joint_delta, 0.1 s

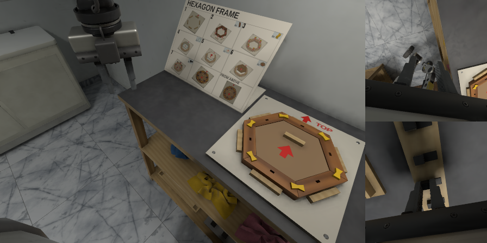R joints 83 102 -103 122 -100 73 -38, 269 -434 28, 0 0 -100, -87 50 0, 15. L joints 111 57 -97 114 -75 95 -93, 390 230 211, 0 0 -100, 50 -87 0, 38. Torso joints 412. Base. Camera 116 19 443, 65 16 -75, 25 -97 0

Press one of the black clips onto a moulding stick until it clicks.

R501501502501501502500485 B500500500
